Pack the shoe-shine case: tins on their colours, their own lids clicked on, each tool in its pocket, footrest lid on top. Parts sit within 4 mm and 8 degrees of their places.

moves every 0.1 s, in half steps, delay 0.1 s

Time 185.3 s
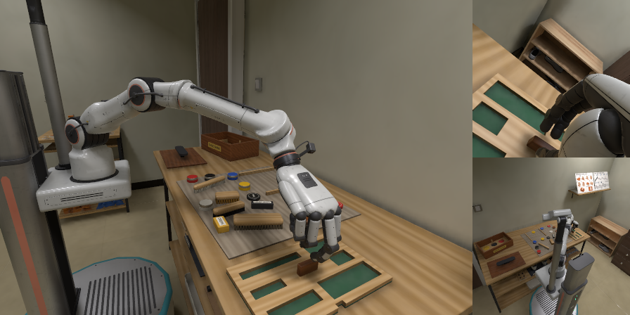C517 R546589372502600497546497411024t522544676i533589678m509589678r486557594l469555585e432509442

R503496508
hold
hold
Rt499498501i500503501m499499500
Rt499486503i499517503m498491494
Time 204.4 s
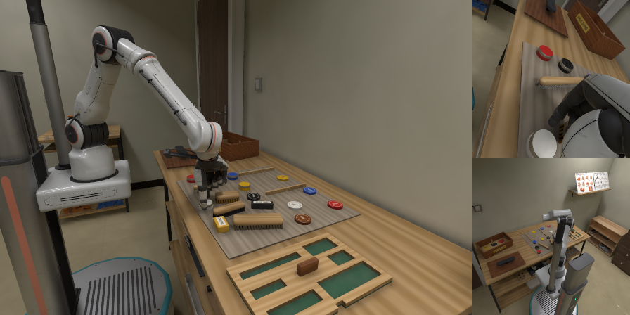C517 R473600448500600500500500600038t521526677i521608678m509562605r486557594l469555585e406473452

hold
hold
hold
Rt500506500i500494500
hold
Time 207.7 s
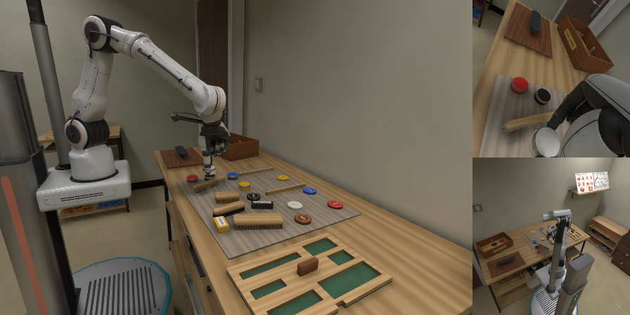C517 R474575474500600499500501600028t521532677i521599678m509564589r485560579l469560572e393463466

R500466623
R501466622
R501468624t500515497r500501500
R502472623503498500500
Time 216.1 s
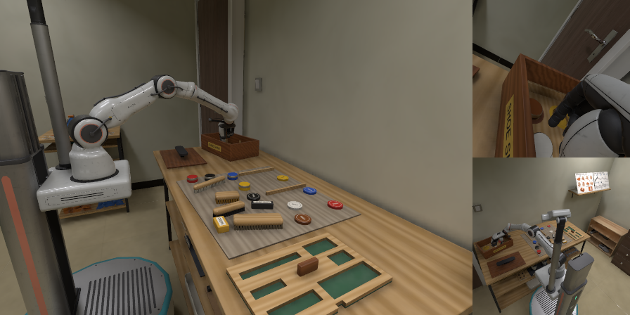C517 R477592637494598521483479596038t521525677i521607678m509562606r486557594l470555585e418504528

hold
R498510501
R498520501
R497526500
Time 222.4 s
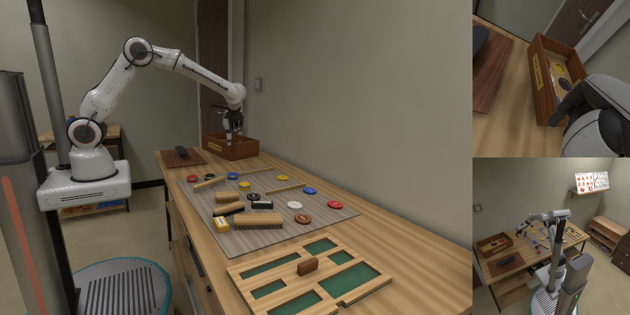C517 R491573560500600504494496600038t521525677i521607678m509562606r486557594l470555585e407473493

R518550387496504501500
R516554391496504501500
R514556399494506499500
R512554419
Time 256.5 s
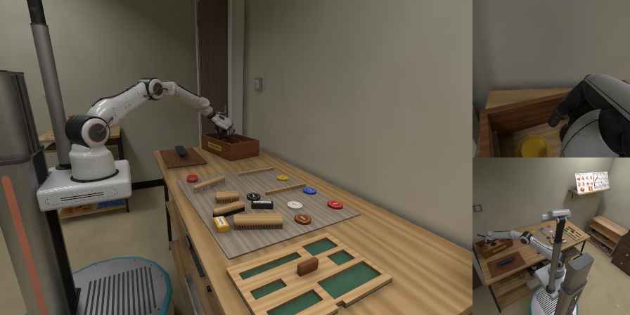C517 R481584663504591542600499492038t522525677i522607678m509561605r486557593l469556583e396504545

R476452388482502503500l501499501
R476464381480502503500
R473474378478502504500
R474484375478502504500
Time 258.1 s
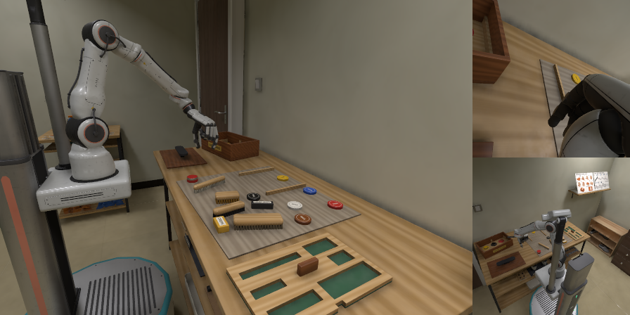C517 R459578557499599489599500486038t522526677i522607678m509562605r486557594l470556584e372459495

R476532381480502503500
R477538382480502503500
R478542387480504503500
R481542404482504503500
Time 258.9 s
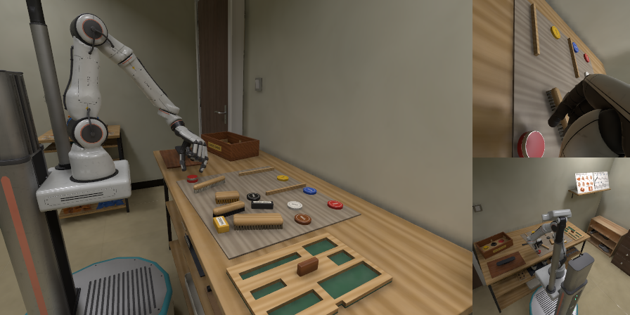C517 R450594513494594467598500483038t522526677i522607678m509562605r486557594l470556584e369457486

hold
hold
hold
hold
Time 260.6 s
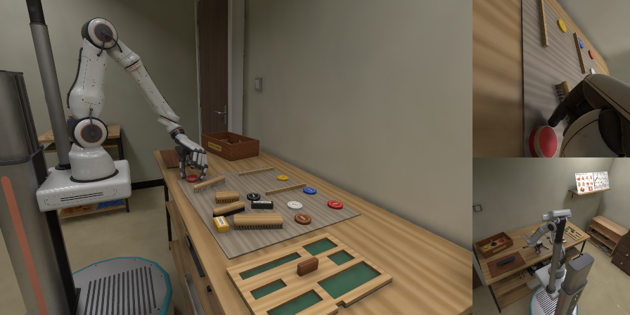C517 R450602512494594466598499483038t522526677i522607678m509562605r486557594l470556584e374459492

Rt500504500i500497500
Rt500506500i500494500
hold
Rt500505500i500494500
Rt499505500i499494500
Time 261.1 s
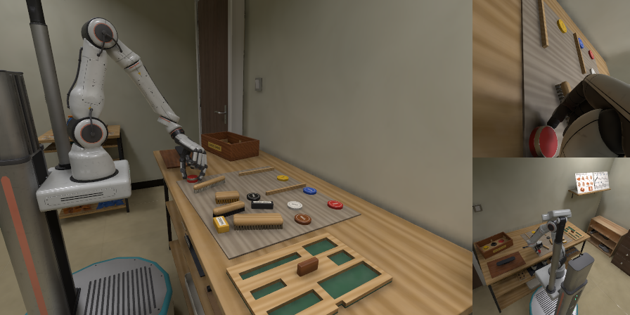C517 R450602512495594466598499483029t522531677i522602678m509562605r486557594l470556584e374459492

Rt500502499i500497499
Rt501507498i501492498m500500498r500500497l500500498
Rt501513497i501487497m500499495r500500496l501500496
Rt501516497i501486497r500500496
Ri501485497m500500495r500500496l501501496
Ri502485497m500500495r500500496l501501496
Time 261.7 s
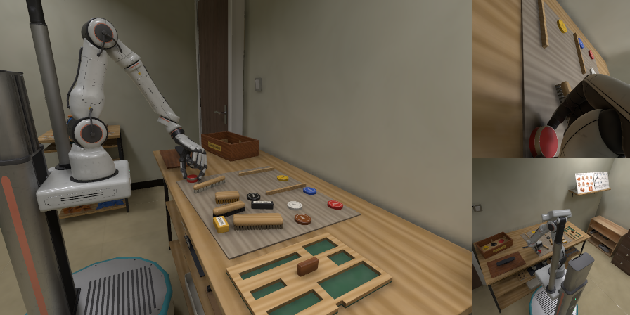C517 R450602512495594466598499483027t521533676i521600678m509561601r486557590l470556581e374459492

Rr500500496
Rm500500496r500501496l500501497
R500496500m500500496r500501496l500501497
R504486509500496500500
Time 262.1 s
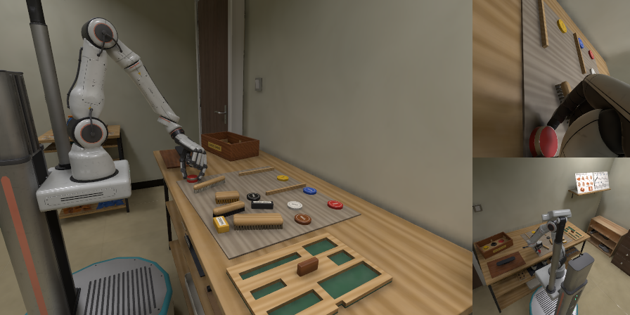C517 R450602512495594466598499483027t521533676i522600678m509561596r486557585l470557577e374459492

R512474523499490498500m500501496r499501497l500501497
R526458551500478500500
R538446577498466501500m500502498r499502498l500501498
R545442594500460500500
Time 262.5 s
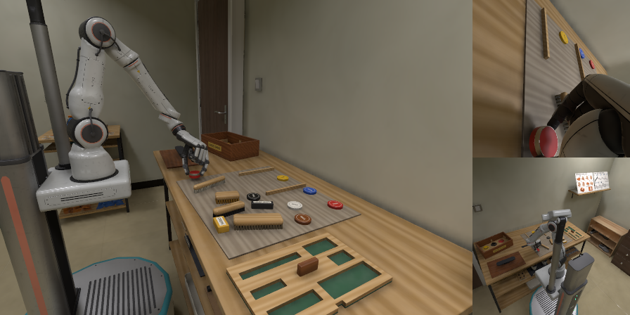C517 R453597518498594465600499492027t521533676i522600678m509562591r486558581l469558573e372458490

R548446601500456500500m500502499r500502498
R551448604501454502500
R552450606503452500500
R555452606504452499500
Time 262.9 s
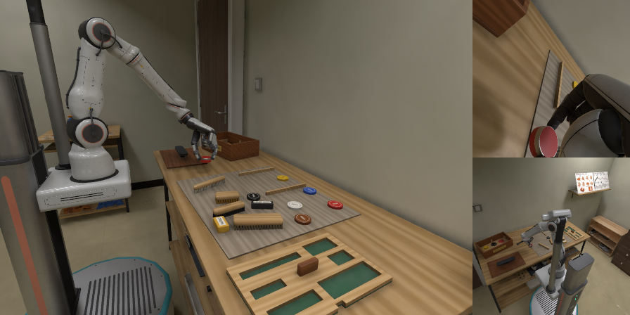C517 R464585540509593464597500524028t521533676i522600678m509564589r486560580l469559572e373458492

R554458605503452500500
R557460610504450499500
R556462608504450499500
R552470599504456499500
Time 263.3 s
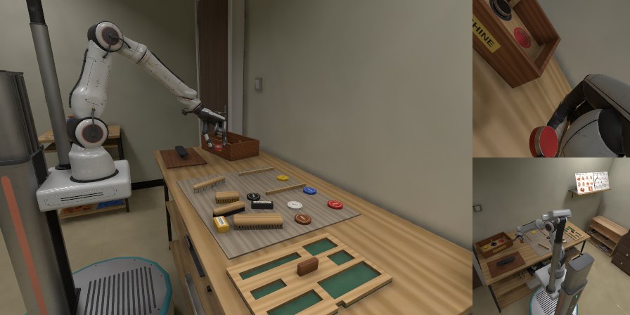C517 R477575565520593470582501558028t521533676i522600678m509564589r486560580l469559572e378461497

R546476588504460499500
R544480582504462499500
R544484575506464498500
R542490573506466498500
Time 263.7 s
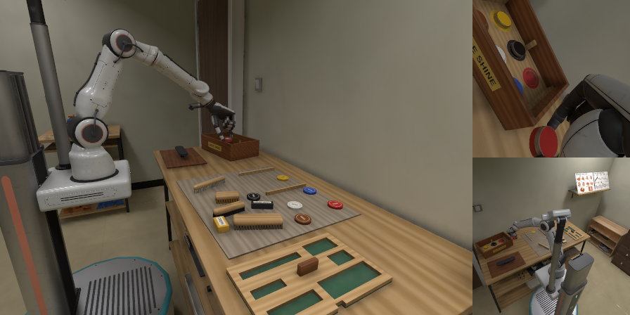C517 R488570586528593477559502580028t521533676i522600678m509564589r486560580l469559572e387466505

R542496573504466499500
R541502574503464500500
R541508574504464499500
R543520578506464501500
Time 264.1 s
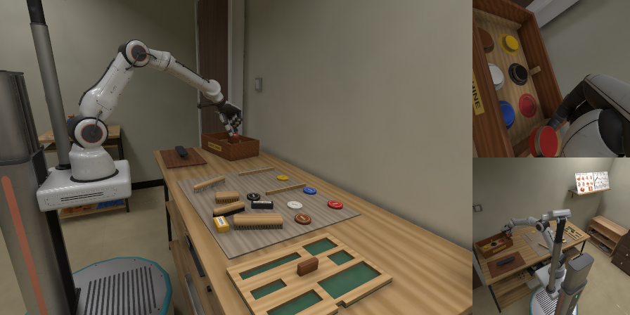C517 R497569604533593486536502593028t521533676i522600678m509564589r486560580l469559572e397474513

R547536582506462501500
R543554578504464499500
R534572565504470499500
R524582545506478501500
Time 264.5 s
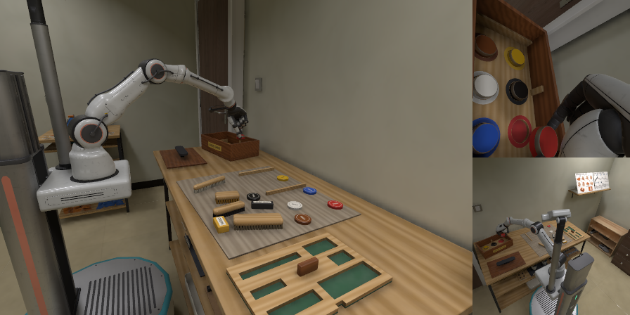C517 R507576622536593496509501600028t521533676i522600678m509564589r486560580l469559572e411491524

R516582525506486501500
R508568511503492500500
R502546503
R500524497
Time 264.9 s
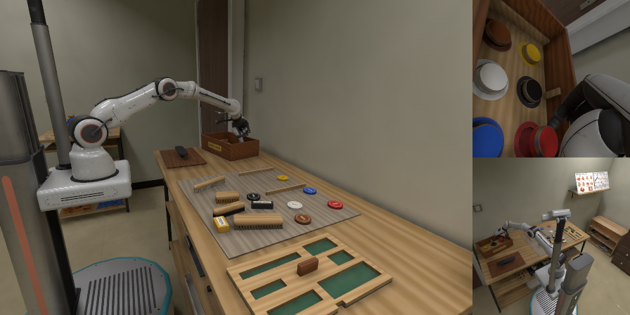C517 R511593630536593501497501600028t521533676i522600678m509564589r486560580l469559572e418507530

R499510496
hold
hold
R498498497502500499500
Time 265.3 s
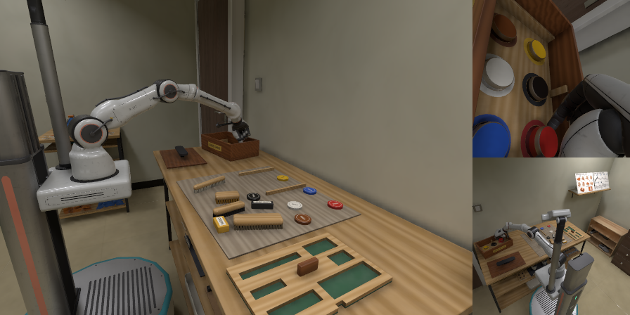C517 R511597630536593501497500600028t521533676i522600678m509564589r486560580l469559572e419508530

hold
R499496498
R497498500
R496500501
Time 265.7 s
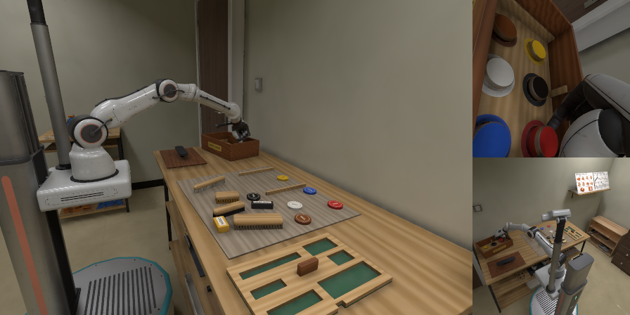C517 R511596630536593502497499600028t521533676i522600678m509564589r486560580l469559572e419508530

R497502500
R499504498
R498510497
R498508497
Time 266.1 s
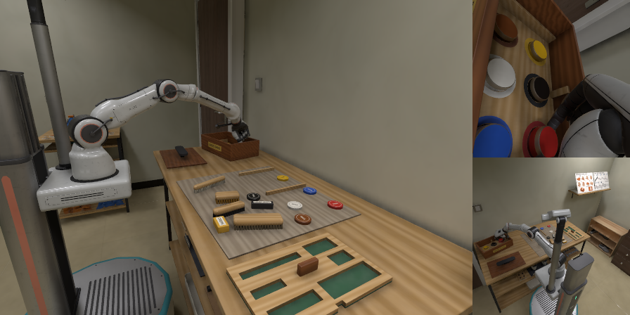C517 R511598630536593502497499600028t521533676i522600678m509564589r486560580l469559572e419508530

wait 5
R499498496
hold
hold
R498498497
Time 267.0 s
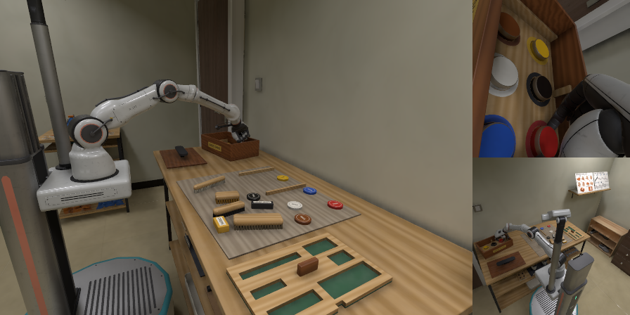C517 R510599630536593502497499600028t521533676i522600678m509564589r486560580l469559572e419508530

hold
Rt501508499i501493499
R499496498t501500500i501500500
Rt500499500i500501500
Rt500498500i500501500
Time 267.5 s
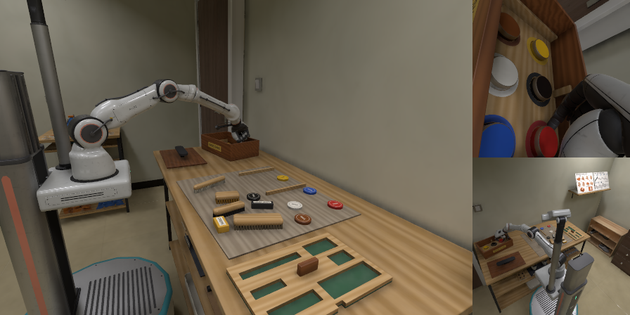C517 R510599630536593502497499600030t521532677i522601678m509564589r486560580l469559572e419508530

Rt500498500i500502500
Rt500498500i500503500
Rt500496500i500505500m500498506r500500504l500500503
Rt500497500m500497510r500498505l500498504
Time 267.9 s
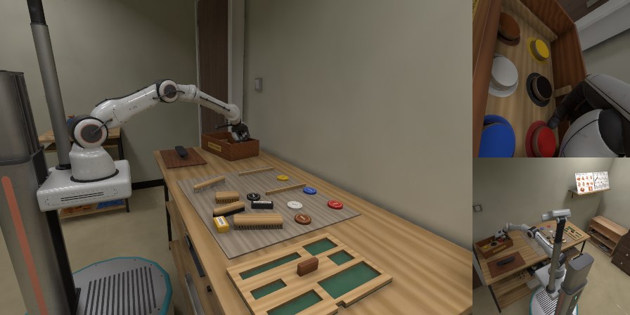C517 R510599630536593502497499600034t521529677i522604678m509564589r486560580l469559572e419508530

Rm500497511r500496506l501497508
R500488497m500500509r500498508l500499504
R500470497m500501506l500500502
R501444494r500501505l500500502
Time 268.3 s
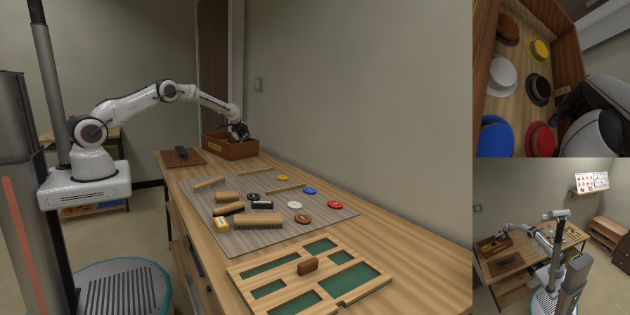C517 R510598630536593502497499600036t521527677i522607678m509561603r486557589l469557579e419508530

R503416488500502500500r500500503
R509404476501506502500m500500501r500500503l501500502
R517408462500512503500l501500502
R525426446500516503500l501500502
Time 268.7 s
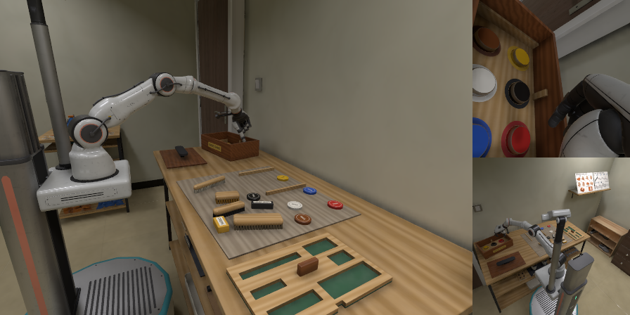C517 R512580627536593501500499600037t521527677i522607678m509562605r486557593l469556581e417501527

R531448432500518503500l500500502
R538476417500522503500l500499502
R542498409500526503500
R544518405500528503500
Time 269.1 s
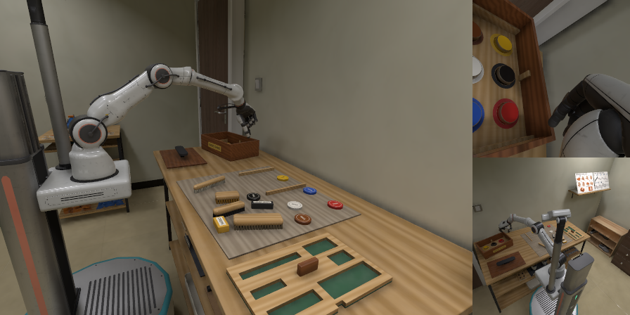C517 R520571611534594496515499599037t521527677i522607678m509562605r486557594l469556584e416493520

R542532406500526503500
R540546410500524503500
R539556416500524503500
R535560426498522501500
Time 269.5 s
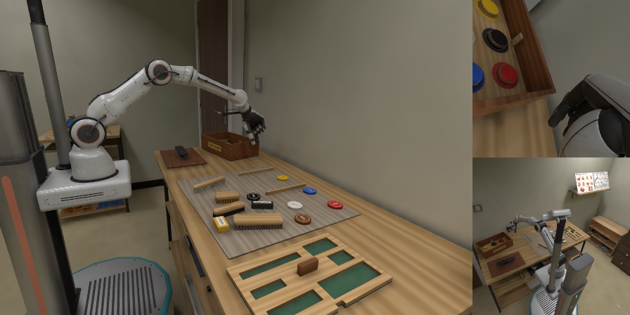C517 R529580591529595491534499594037t521527677i522607678m509562605r486557594l469555584e417490513

R527560440498516501500
R517552460500510500500
R508536477499506498500
R501520492
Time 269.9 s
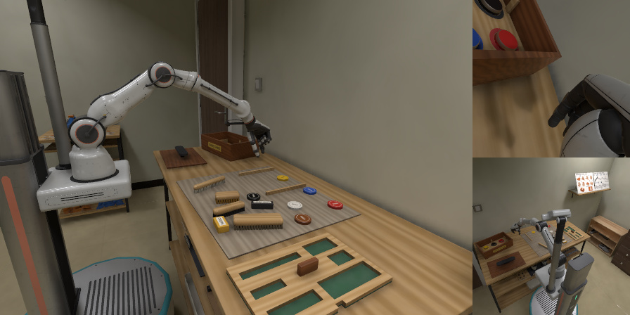C517 R534592579527596488545499589037t521527677i522607678m509562605r486557594l469555584e421492510

hold
R499500498
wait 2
Rt500498500i500502500
Rt500490502i499512502
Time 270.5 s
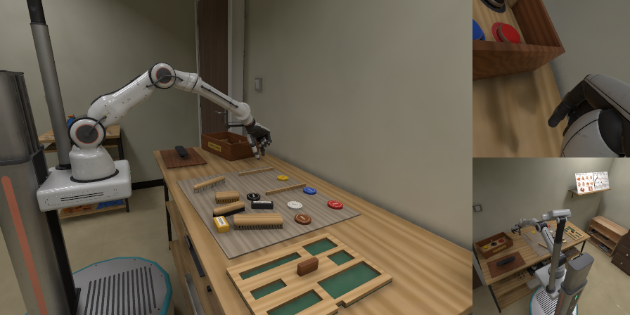C517 R535594579527595487545499589037t521527677i522607678m509562605r486557594l469555584e422493510

Rt500477502i499527501
Rt500466499i500530499
Rt501473498i501527496
Rt500480497i501516497
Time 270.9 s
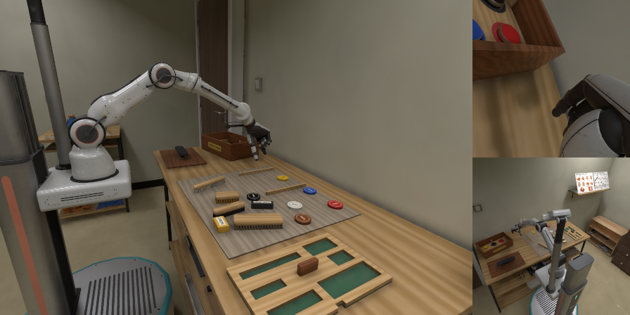C517 R535594579527595487545499589081t521498678i521637679m509562605r486557594l469555584e422493510

Rt500491498
hold
hold
R505498484500504500500t500505502i500495502
R513498468501510502500t500511502i500489502
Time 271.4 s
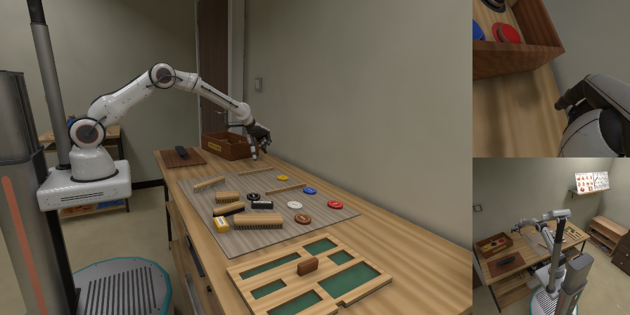C517 R535594579527595487545499589100t521484675i522649676m509562605r486557594l469555584e422493510

R527498440501516502500t500512501i500489501
R539498416502522503500t500511500i500491499
R549498398502528503500t500507500i500494498
R551500392502532503500i500492499
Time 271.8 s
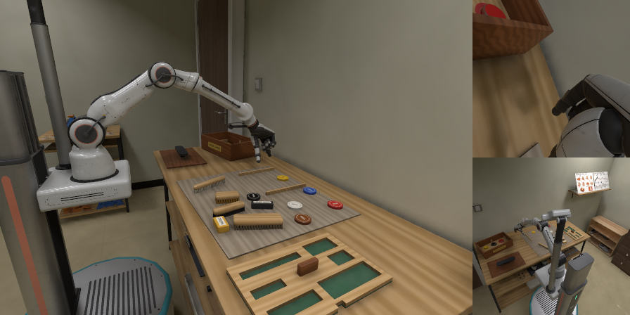C517 R540594567524596485555499583080t521497678i522634679m509562605r486557594l469555584e424492506

R552500386501532502500t500503498i500488500
R552500386501532502500t500508499i500486500
R555500386501532502500t500511500i500486499
R553502388501530502500t500512500i500487490
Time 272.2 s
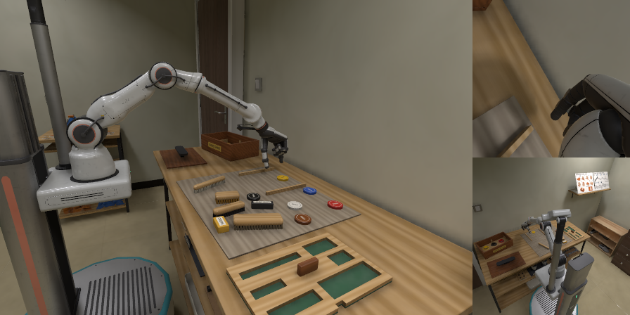C517 R552595542517597482574499568066t522504676i522621678m509562605r486557594l469555584e428494498

R553504388501530502500t500512500i500491489
R553504388502532499500t500511496i500496491
R553504388502532499500t500509492i501496491
R553504390502530499500t501510484
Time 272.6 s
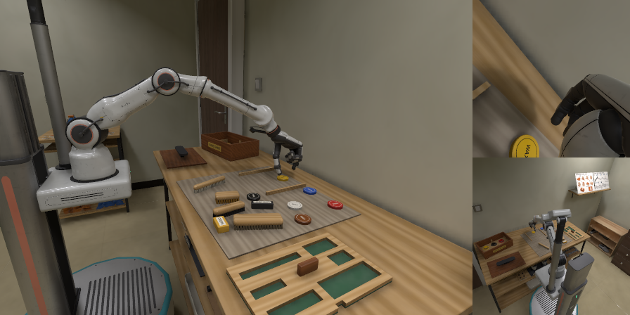C517 R563596518511598481588499548044t522520676i522607667m509562605r486557594l469555584e433499491

R551508392500530500500t501506496i500498500
R547510400502528499500t500504502i500495498m500500497r500500497l501501498
R541512414502524499500t499499499i499500499m499500500r499500500l501500500
R531514432500520500500t499501495i499501500r500500501
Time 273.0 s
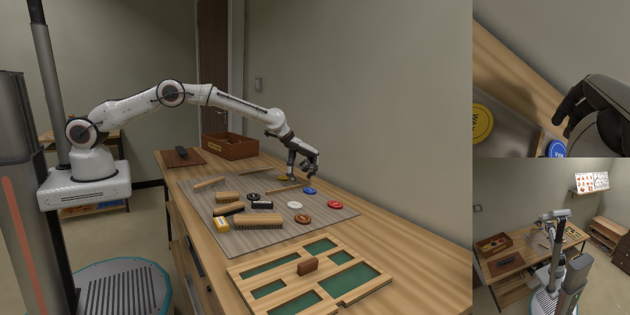C517 R574598494506598482596500527032t523529668i522602662m509562605r486557593l470556584e440510483

R520514457499512498500t500504495i500499501m500500499r500500499l500500499
R509512478499506498500t500500496i500501500m500500501r500500501l500500501
R502504493t500500499i500499499m501500500r500500499l500500501
Rt500502499i501497498m500500497r500501497l500500498
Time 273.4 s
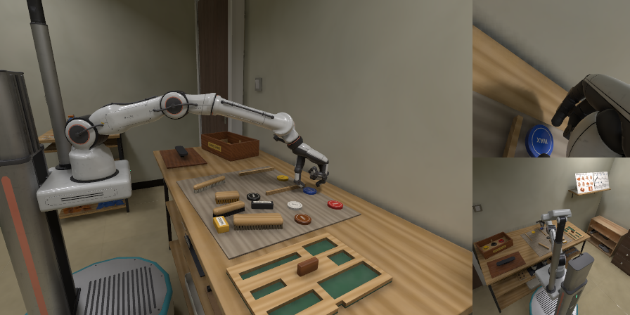C517 R579601484503598482598500517029t522531662i523601661m509562604r486557593l470556583e443519480

R498498501499500498500t500499497i500501499m500500501r500500501l501500500
Rr500500502
Rl500500502
Rt500499500l500500501
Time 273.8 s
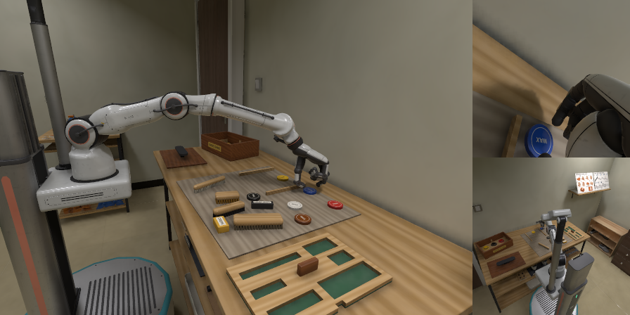C517 R579602483504598482599499517030t522530659i523602660m509562605r486557593l470555584e443520480

hold
R497498502
R498496504
hold
hold
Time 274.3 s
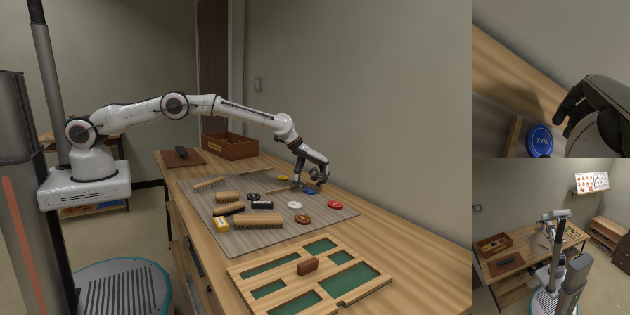C517 R580602484504598482599499517032t522529659i523603660m509562606r486557594l470555585e443520480

hold
R496508501
R494518502
R495522504
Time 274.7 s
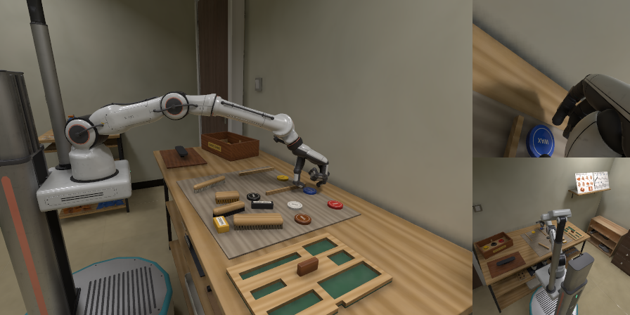C517 R579603484504598482599499517032t522529659i523603660m509562606r486557594l470555585e443520480

R497518502
hold
R497500500
hold
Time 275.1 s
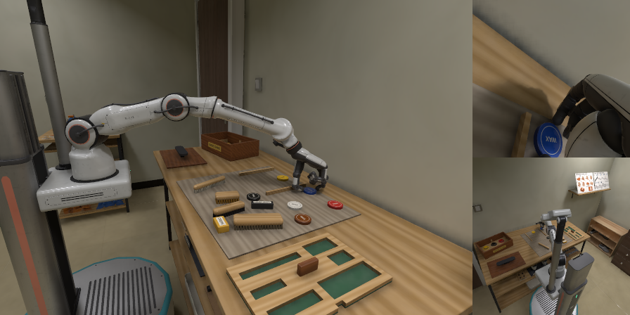C517 R579606484504598482599499517032t522529659i523603660m509562606r486557594l470555585e444521480

hold
Rt501503495i501498496
Rt502506496i501496497
Ri501496498
Rt500500501i500500499
Rt499502501i500497499m500500498r500500498l500500499
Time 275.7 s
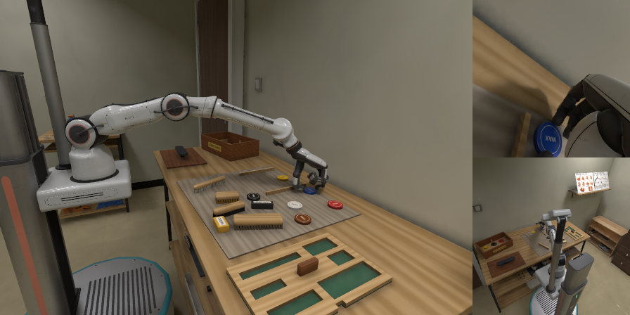C517 R579606484504598482599499517027t524533655i523601657m509562606r486557594l470555585e444521480

Rt500507499i501492497m500499495r500500496l501500496
Rt501512498i502489497r500500496
Rt501512497m500500495r500500496l501501496
Rt501512495i502488496m500500495r500500496l501501496
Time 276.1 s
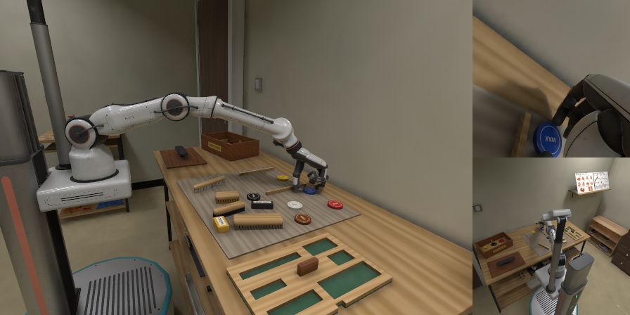C517 R579606484504598482599499517027t523533657i523600657m509561601r486557591l470555582e444521480

Rt501512494r500500496
Rm500500496r500501496l501501497
R497496500m500500496r500501496l500501497
R497482500
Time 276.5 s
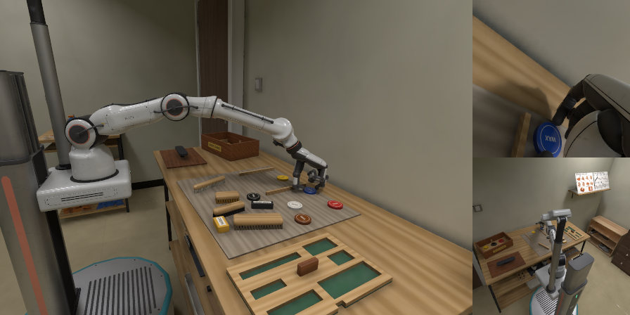C517 R579606484504598482599499517027t524533655i523600657m509561596r486557586l470557577e444521480

R495464504m500501496r499501496l500501497
R486442518500502500500
R475428536500504500500
R460424563500506500500m500502498r500502498l500501498
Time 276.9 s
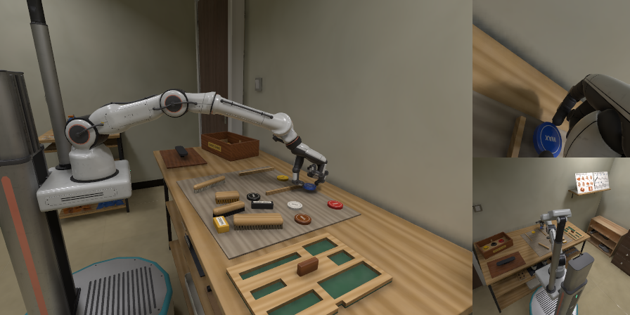C517 R578600486504598482599499516028t524533655i523600657m509562591r486558581l470558574e442516481

R445430584498508501500
R434440599498510501500
R430448603498510501500
R428458604500510503500
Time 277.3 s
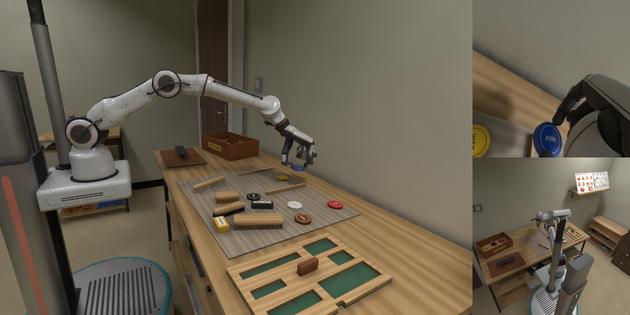C517 R567585503504598482599498511028t524533655i523600657m509564589r486560580l469559572e433498489

R428462607500510503500
R429470606498510501500
R429472608500510503500
R429476608500510503500
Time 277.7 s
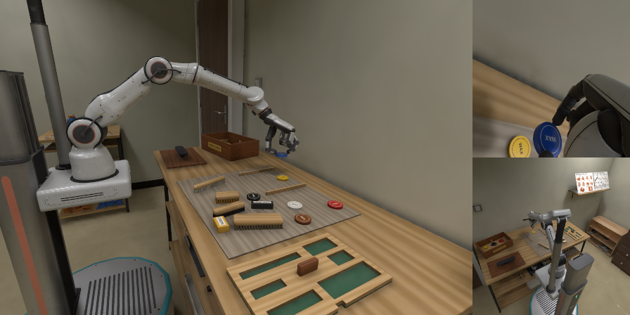C517 R552577526503598482600498503029t524533655i523600657m509564589r486560580l469559572e423488499

R427480610500510503500
R424484609500512503500
R424486609500512503500
R427490610498510501500
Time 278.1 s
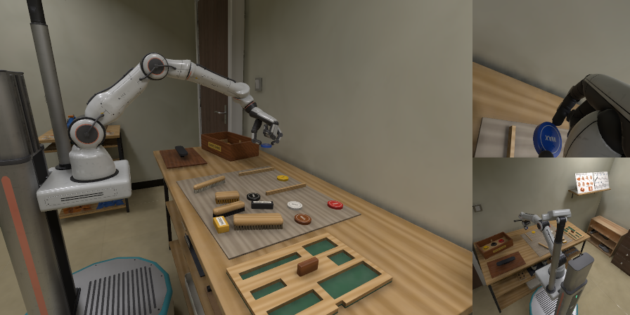C517 R536573549500598482600499494029t524533655i523600657m509564589r486560580l469559572e415484508

R429494608498510501500
R429496608500510503500
R428498607501510502500
R428504607501510502500
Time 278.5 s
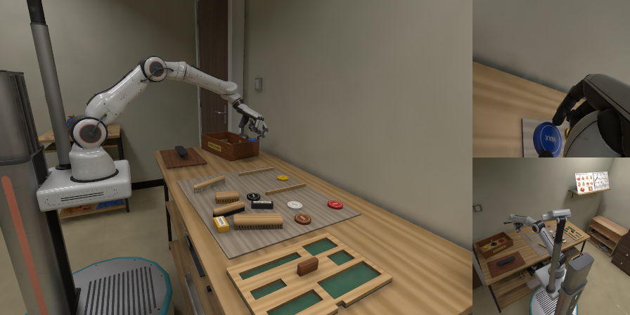C517 R521571574499598481599498486028t524533655i523600657m509564589r486560580l469559572e410487520

R428508607500510503500
R428514607500510503500
R431520604501510502500
R438530591500510500500
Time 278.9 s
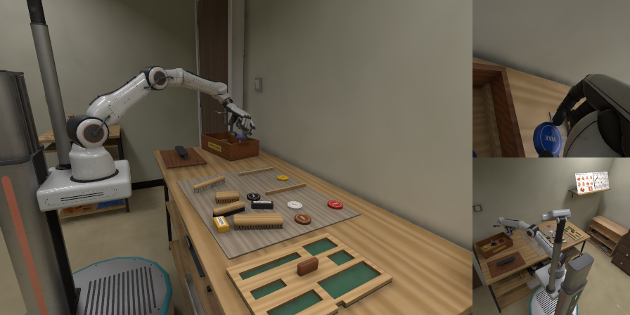C517 R505573598497598482598499478029t524533655i523600657m509564589r486560580l469559572e406497533

R448540577500508500500
R464550549501504502500
R481556524
R493564508501500502500
